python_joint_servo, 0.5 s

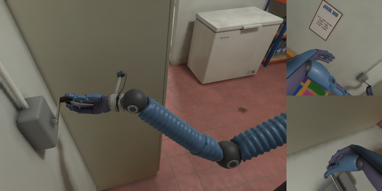R joints 56 1 18 79 -17 -54 155, 1041 -501 1222, 93 -12 35, 26 -46 -85, 27, tips 14 18 146, 22 58 142, 5 62 142, -10 54 137. L joints 69 47 -23 134 -131 84 -53, 605 173 1437, 54 -82 -19, -83 -55 3, 116, tips 15 27 139, 23 -111 142, 6 -111 142, -11 -111 137. Torso joints 383. Camera 905 24 1662, -18 -71 -68, -96 26 -2
right.servo_j([0.973, 0.024, 0.312, 1.379, -0.295, -0.943, 2.708])
right.gripper.move(0.027)
right.move_thumb(0.014, 0.018, 0.146)
right.move_index(0.022, 0.058, 0.142)
right.move_middle(0.005, 0.062, 0.142)
right.move_ring(-0.010, 0.054, 0.137)
left.servo_j([1.212, 0.818, -0.408, 2.340, -2.295, 1.460, -0.928])
left.gripper.move(0.116)
left.move_thumb(0.015, 0.027, 0.139)
left.move_index(0.023, -0.111, 0.142)
left.move_middle(0.006, -0.111, 0.142)
left.move_ring(-0.011, -0.111, 0.137)
torso.move(0.383)

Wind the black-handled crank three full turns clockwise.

right.servo_j([0.905, 0.305, -0.036, 1.388, -0.429, -0.852, 2.217])
right.gripper.move(0.040)
right.move_thumb(0.015, 0.014, 0.144)
right.move_index(0.023, 0.069, 0.142)
right.move_middle(0.006, 0.068, 0.142)
right.move_ring(-0.010, 0.068, 0.137)
